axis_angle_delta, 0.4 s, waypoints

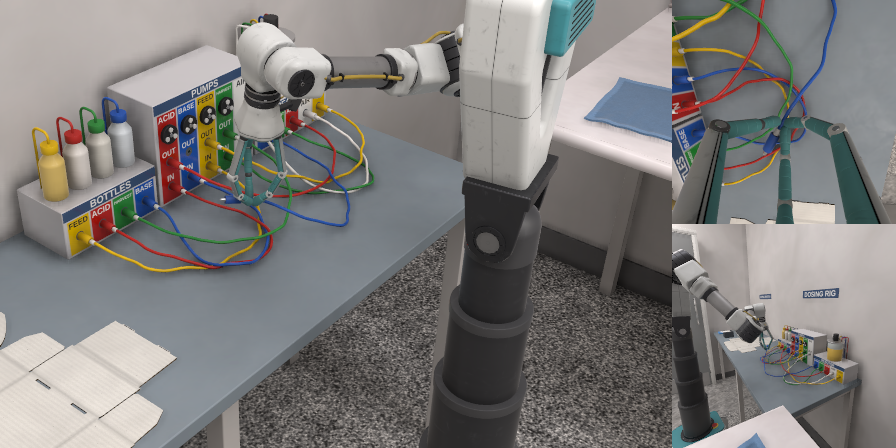R 489 -130 892, 14 -3 -99, -70 70 -11, 3, tips 0 -12 199, 5 3 200, -4 4 198. Base. Camera -275 1092 1795, 37 -75 -55, -89 -46 3

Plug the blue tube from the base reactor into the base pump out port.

position: 4.4 -3.7 0.7; rotation: 0.12 -0.18 -0.98 20.4; gripper: 0.0; thumb: 0.0 0.6 -0.2; index: -0.9 -0.6 -0.4; middle: 0.0 -0.3 0.0
base: 0.0 0.0 0.0
